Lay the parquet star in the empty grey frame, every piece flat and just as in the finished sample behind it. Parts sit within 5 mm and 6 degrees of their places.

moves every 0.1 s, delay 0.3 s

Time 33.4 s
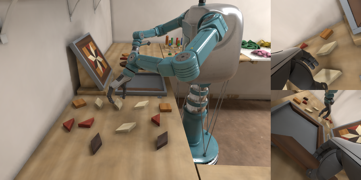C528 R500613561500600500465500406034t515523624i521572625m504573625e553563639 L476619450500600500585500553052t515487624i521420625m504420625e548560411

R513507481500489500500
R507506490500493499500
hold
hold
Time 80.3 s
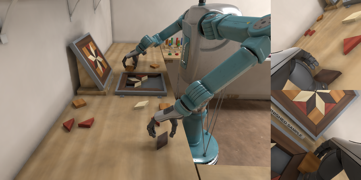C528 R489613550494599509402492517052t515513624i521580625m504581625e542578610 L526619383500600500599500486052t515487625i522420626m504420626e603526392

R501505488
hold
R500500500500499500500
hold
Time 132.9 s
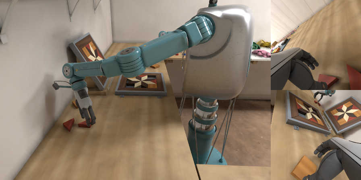C528 R537619597500600500425500434068t515505624i521588625m504588625e622564605 L445620406500600500438500578050t515485624i521421625m504420625e496554405

L500508500t500497500i500502500m501503500
L500505500t500491500i500508500m501509500
Lt500488500i500512500m500512500
Lt500496500i500505500m500505500
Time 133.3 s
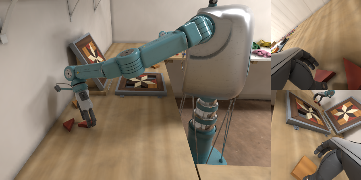C528 R537619597500600500425500434068t515505624i521588625m504588625e622564605 L445624408500600500439500579050t515485624i521421625m504420625e495556408

Lt500496500i500502500
Lt500492498i500503499m500501499
L500499500t501488497i500506498m500503498
L500495500t501490498
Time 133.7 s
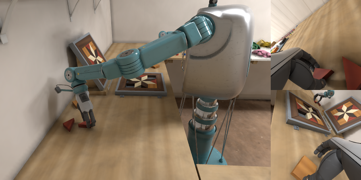C528 R537619597500600500425500434068t515505624i521588625m504588625e622564605 L445625408500600500439500579033t515478624i521430625m504429626e495556408

L500489501t501490498i500508499m500506499
L502482502500503500500
L504477504500506500500i499507499
L507477509500512500500
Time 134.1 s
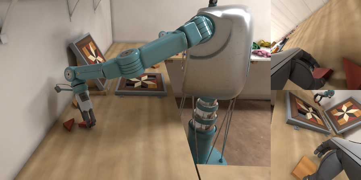C528 R537619597500600500425500434068t515505624i521588625m504588625e623564605 L445624408500600500439500579030t516474624i521431624m504429625e495556408

L510481514501518500500
L515490520501525500500
L518497524501530500500e508491483
L519500526501532500500
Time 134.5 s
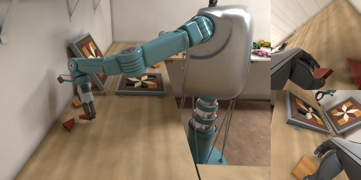C528 R537619597500600500425500434068t515505624i521588625m504588625e623564605 L447615411499600500450500586029t516475624i521432625m503430625e497552402

L518500526502532499500
L519501525501532499500
L519500526501533500500
L519500526502533499500
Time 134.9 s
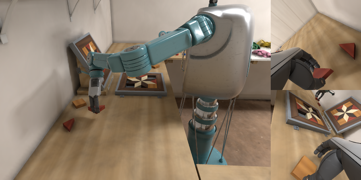C528 R537619597500600500425500434068t515505624i521588625m504588625e622564605 L455613421499600501491498600029t516475624i521432625m503430625e500549395

L519500526502532499500
L518500525501532499500
L518500526501532499500
L518500526501532499500
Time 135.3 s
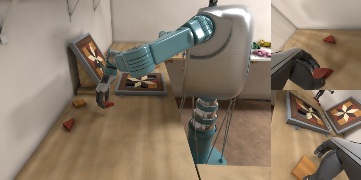C528 R537619597500600500425500434068t515505624i521588625m504588625e622564605 L463613432501600503539497592029t516475624i521432625m503430625e503548391

L519500526501532499500
L519500525501532499500t500489497m501505498
L519500525501533499500
L518500526501533498500
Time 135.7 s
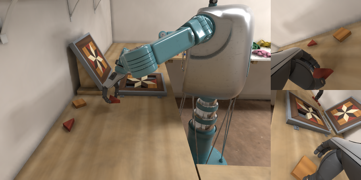C528 R537619597500600500425500434068t515505624i521588625m504588625e622564605 L471613443504600503577495564029t516475624i521432625m503430625e504547389

L518500526501532498500e500495498
L518500526501532499500
L518499526500532499500
L519500526500532499500
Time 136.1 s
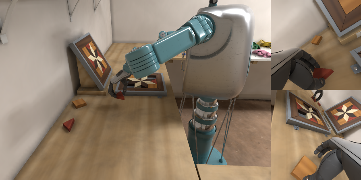C528 R537619597500600500425500434068t515505624i521588625m504588625e622564605 L479613454507600501598493521029t515475624i521432625m504430625e506547387

L519500526500532498500
L519500526500533498500
L518500526500533499500
L519500526500532499500
